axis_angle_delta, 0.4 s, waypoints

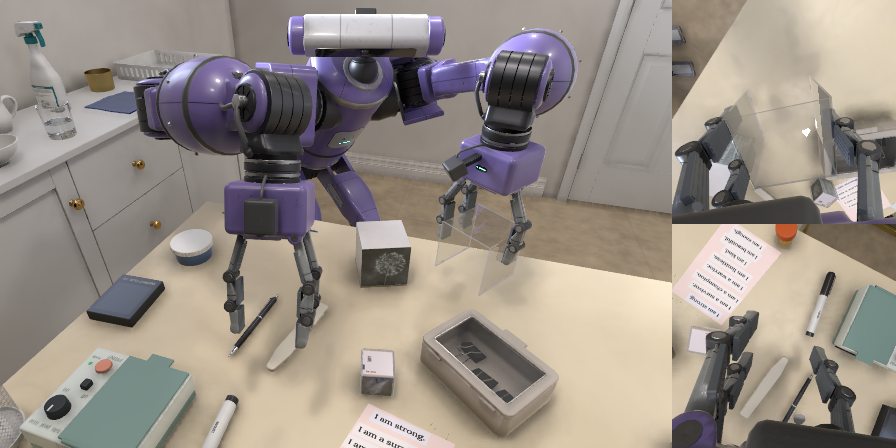R 744 -447 894, 34 -21 -92, -53 -85 0, 70. L 715 -84 873, 0 0 -100, 99 16 0, 92. Camera 1108 -546 1274, -74 38 -55, 46 89 0

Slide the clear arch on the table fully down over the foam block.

left position: -3.1 -2.8 5.1; rotation: -0.01 0.01 -1.00 12.2; gripper: 8.9
